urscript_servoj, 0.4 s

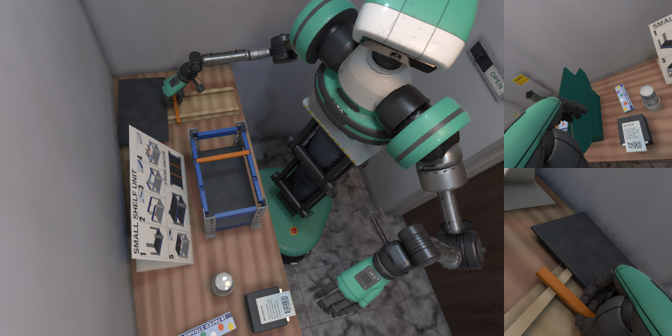R joints -16 26 28 86 42 -48 -19, 351 -529 33, 0 0 -100, 98 -22 0, 12, tips 15 32 125, 21 59 126, 4 57 125, -13 54 122, -28 55 109. L joints 15 60 16 128 62 -100 25, 397 346 435, 0 0 -100, -100 0 0, 96, tips 15 12 123, 21 -106 124, 4 -106 125, -13 -107 122, -28 -104 102. Torso joints 435. Base. Camera 669 239 1228, -32 -27 -91, -80 58 10
servoj([-0.2809, 0.4530, 0.4899, 1.5052, 0.7334, -0.8422, -0.3365]) # right
rq_move(224) # right
set_thumb([0.015, 0.032, 0.125]) # right
set_index([0.021, 0.059, 0.126]) # right
set_middle([0.004, 0.057, 0.125]) # right
set_ring([-0.013, 0.054, 0.122]) # right
set_little([-0.028, 0.055, 0.109]) # right
servoj([0.2604, 1.0441, 0.2728, 2.2310, 1.0870, -1.7396, 0.4437]) # left
rq_move(0) # left
set_thumb([0.015, 0.012, 0.123]) # left
set_index([0.021, -0.106, 0.124]) # left
set_middle([0.004, -0.106, 0.125]) # left
set_ring([-0.013, -0.107, 0.122]) # left
set_little([-0.028, -0.104, 0.102]) # left
set_torso([0.435])
set_base([0.000, 0.000, 0.0000])

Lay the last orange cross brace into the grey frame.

servoj([-0.2912, 0.4567, 0.5000, 1.5361, 0.7300, -0.8641, -0.3206]) # right
rq_move(255) # right
set_thumb([0.016, 0.051, 0.118]) # right
set_index([0.021, 0.048, 0.122]) # right
set_middle([0.004, 0.053, 0.123]) # right
set_ring([-0.012, 0.050, 0.121]) # right
set_little([-0.028, 0.054, 0.109]) # right
servoj([0.2591, 1.0436, 0.2747, 2.2314, 1.0872, -1.7400, 0.4430]) # left
set_base([0.000, 0.000, 0.0001])
